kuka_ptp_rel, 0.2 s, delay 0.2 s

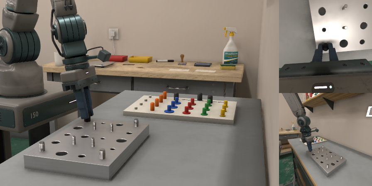R joints 15 15 -7 139 22 18 -51, 398 -111 54, 18 2 -98, 14 -99 0, 16. Torso joints 514. Camera 941 -878 315, -44 87 -22, 89 45 0

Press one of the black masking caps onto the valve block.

PTP_REL {A1 0.06, A2 0.23, A3 0.16, A4 -0.01, A5 0.23, A6 -0.23, A7 -0.16}
GRIP(0.0)
